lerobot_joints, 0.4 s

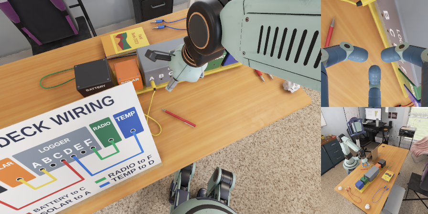R joints -40 -8 118 -11 41 61, 356 260 133, 24 22 -95, 94 -31 16, 21, tips 0 -18 133, 16 9 133, -16 9 133. Torso joints 24. Base. Head 17 66. Camera 78 227 524, 38 12 -92, 30 -96 0
{"j1.pos": -39.8, "j2.pos": -8.5, "j3.pos": 118.3, "j4.pos": -11.1, "j5.pos": 40.8, "j6.pos": 61.5, "grip.pos": 14, "thumb_x.pos": 0.0, "thumb_y.pos": -18.4, "thumb_z.pos": 132.7, "index_x.pos": 15.7, "index_y.pos": 9.2, "index_z.pos": 132.6, "middle_x.pos": -15.7, "middle_y.pos": 9.4, "middle_z.pos": 132.7, "t1.pos": 24.4, "forward.pos": 0.0, "left.pos": 0.0, "turn_left.pos": 0.0, "pan.pos": 17.2, "tilt.pos": 66.3}

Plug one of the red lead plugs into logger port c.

{"j1.pos": -28.1, "j2.pos": -6.8, "j3.pos": 112.7, "j4.pos": -13.6, "j5.pos": 48.7, "j6.pos": 80.3, "grip.pos": 14, "thumb_x.pos": 0.0, "thumb_y.pos": -17.5, "thumb_z.pos": 132.6, "index_x.pos": 15.3, "index_y.pos": 8.8, "index_z.pos": 133.0, "middle_x.pos": -15.5, "middle_y.pos": 9.0, "middle_z.pos": 132.3, "t1.pos": 24.4, "forward.pos": 0.0, "left.pos": 0.0, "turn_left.pos": 0.0, "pan.pos": 17.2, "tilt.pos": 66.3}
